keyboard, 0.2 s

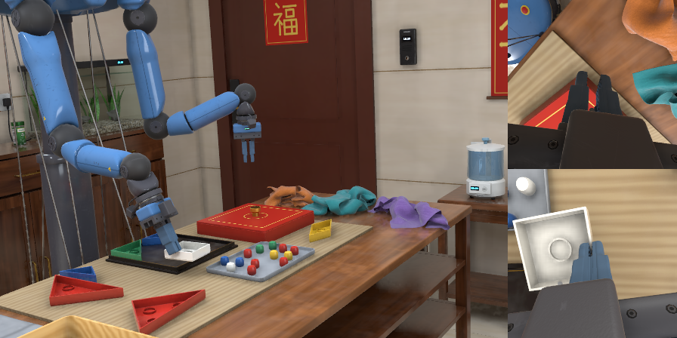R -229 477 1611, 38 90 -21, -47 -1 -88, 2. L -40 375 2310, 0 100 1, 100 0 2, 13. Base. Camera 1386, -1 18 98, 100 6 0

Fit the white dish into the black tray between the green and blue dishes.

R> a19 w46 q8 x2
